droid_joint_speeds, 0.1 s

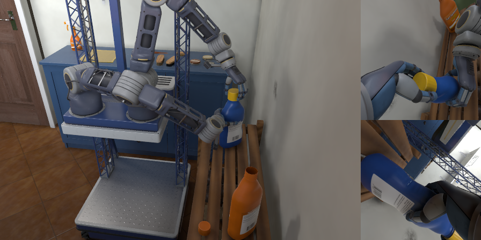R joints -51 75 43 67 42 63 157, 194 516 134, -58 77 -26, -80 -60 0, 56, tips 12 7 105, 18 74 105, 3 76 105, -10 76 102. L joints 89 6 -17 131 61 36 -101, 193 521 249, 0 0 -100, -61 -80 0, 46, tips 15 -6 105, 18 -64 106, 2 -64 106, -11 -56 102. Torso joints 485. Camera 1254 464 768, -84 -13 -52, -16 99 0

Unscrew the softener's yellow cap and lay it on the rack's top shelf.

[0.01, 0.00, 0.01, 0.00, 0.00, 0.01, -0.02, 0.49, 0.000, 0.000, 0.000, 0.000, 0.000, 0.000, 0.000, 0.000, 0.000, 0.000, 0.000, 0.000, 0.00, 0.00, 0.00, 0.00, 0.00, 0.00, 0.00, 0.24, -0.020, 0.044, -0.010, 0.000, -0.095, -0.011, 0.008, -0.091, -0.011, 0.000, -0.130, 0.009, 0.000]
